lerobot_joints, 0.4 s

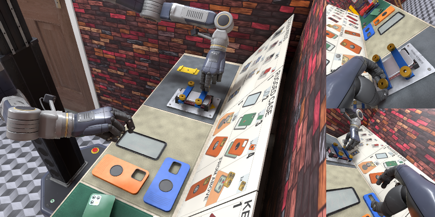R joints 55 -7 -33 116 57 -77 -61, 437 -140 142, 39 35 -85, 63 56 53, 37, tips 15 20 125, 24 73 125, 6 73 125, -10 40 66, -21 39 59. L joints 40 63 -67 45 92 -85 -91, 561 265 68, 0 0 -100, -4 100 0, 20, tips 14 -29 124, 24 -65 126, 5 -63 125, -11 -43 56, -22 -42 51. Torso joints 610. Base. Camera 755 -508 635, -34 67 -66, 91 42 -3
{"right_j1.pos": 55.4, "right_j2.pos": -6.5, "right_j3.pos": -32.6, "right_j4.pos": 116.4, "right_j5.pos": 57.4, "right_j6.pos": -76.9, "right_j7.pos": -61.2, "right_grip.pos": 39, "right_thumb_x.pos": 15.2, "right_thumb_y.pos": 20.2, "right_thumb_z.pos": 124.7, "right_index_x.pos": 23.7, "right_index_y.pos": 72.7, "right_index_z.pos": 125.2, "right_middle_x.pos": 6.0, "right_middle_y.pos": 72.6, "right_middle_z.pos": 125.2, "right_ring_x.pos": -9.7, "right_ring_y.pos": 40.1, "right_ring_z.pos": 66.4, "right_little_x.pos": -21.0, "right_little_y.pos": 38.7, "right_little_z.pos": 59.4, "left_j1.pos": 40.4, "left_j2.pos": 63.2, "left_j3.pos": -66.8, "left_j4.pos": 44.9, "left_j5.pos": 92.2, "left_j6.pos": -85.3, "left_j7.pos": -90.5, "left_grip.pos": 21, "left_thumb_x.pos": 14.1, "left_thumb_y.pos": -28.6, "left_thumb_z.pos": 123.9, "left_index_x.pos": 23.7, "left_index_y.pos": -64.9, "left_index_z.pos": 125.7, "left_middle_x.pos": 5.5, "left_middle_y.pos": -63.3, "left_middle_z.pos": 125.0, "left_ring_x.pos": -10.6, "left_ring_y.pos": -43.1, "left_ring_z.pos": 55.7, "left_little_x.pos": -22.0, "left_little_y.pos": -41.6, "left_little_z.pos": 51.1, "t1.pos": 609.5, "forward.pos": 0.0, "left.pos": 0.0, "turn_left.pos": 0.0}

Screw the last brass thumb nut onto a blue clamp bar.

{"right_j1.pos": 55.4, "right_j2.pos": -6.3, "right_j3.pos": -32.7, "right_j4.pos": 116.5, "right_j5.pos": 57.3, "right_j6.pos": -76.9, "right_j7.pos": -60.9, "right_grip.pos": 39, "right_thumb_x.pos": 15.3, "right_thumb_y.pos": 20.3, "right_thumb_z.pos": 124.7, "right_index_x.pos": 23.6, "right_index_y.pos": 72.8, "right_index_z.pos": 125.2, "right_middle_x.pos": 6.0, "right_middle_y.pos": 72.7, "right_middle_z.pos": 125.1, "right_ring_x.pos": -9.8, "right_ring_y.pos": 40.9, "right_ring_z.pos": 66.0, "right_little_x.pos": -20.7, "right_little_y.pos": 38.8, "right_little_z.pos": 59.4, "left_j1.pos": 57.1, "left_j2.pos": 53.0, "left_j3.pos": -72.7, "left_j4.pos": 74.6, "left_j5.pos": 70.2, "left_j6.pos": -62.6, "left_j7.pos": -35.1, "left_grip.pos": 35, "left_thumb_x.pos": 14.7, "left_thumb_y.pos": -22.2, "left_thumb_z.pos": 123.9, "left_index_x.pos": 23.7, "left_index_y.pos": -72.2, "left_index_z.pos": 125.5, "left_middle_x.pos": 6.0, "left_middle_y.pos": -71.2, "left_middle_z.pos": 124.8, "left_ring_x.pos": -10.1, "left_ring_y.pos": -41.1, "left_ring_z.pos": 58.2, "left_little_x.pos": -22.0, "left_little_y.pos": -41.1, "left_little_z.pos": 53.1, "t1.pos": 608.4, "forward.pos": 0.0, "left.pos": 0.0, "turn_left.pos": 0.0}
